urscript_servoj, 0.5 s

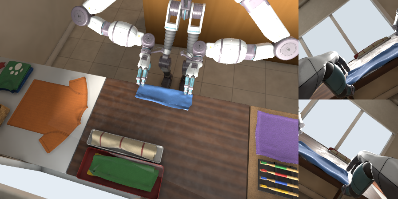R joints 68 58 -97 139 -40 -85 98, 520 -146 812, 62 0 -79, 79 1 62, 50, tips 21 22 153, 30 93 155, 6 93 155. L joints 65 55 -94 139 -42 -87 96, 518 132 814, 63 1 -78, -78 -1 -63, 50, tips 22 -23 154, 30 -94 154, 6 -93 155. Torso joints 435. Base. Camera 1101 118 1812, -42 -17 -89, -26 96 -7
servoj([1.1890, 1.0072, -1.6901, 2.4254, -0.7004, -1.4920, 1.7133]) # right
rq_move(147) # right
set_thumb([0.021, 0.022, 0.153]) # right
set_index([0.030, 0.093, 0.155]) # right
set_middle([0.006, 0.093, 0.155]) # right
servoj([1.1265, 0.9669, -1.6328, 2.4218, -0.7259, -1.5159, 1.6741]) # left
rq_move(148) # left
set_thumb([0.022, -0.023, 0.154]) # left
set_index([0.030, -0.094, 0.154]) # left
set_middle([0.006, -0.093, 0.155]) # left
set_torso([0.435])
set_base([0.000, 0.000, 0.0000])

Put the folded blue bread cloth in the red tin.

servoj([1.1852, 1.0018, -1.7214, 2.4123, -0.7594, -1.5062, 1.7354]) # right
servoj([1.1115, 0.9649, -1.6418, 2.4120, -0.7658, -1.5166, 1.6863]) # left
set_index([0.030, -0.093, 0.155]) # left
set_middle([0.006, -0.093, 0.154]) # left
set_base([0.000, 0.000, -0.0001])
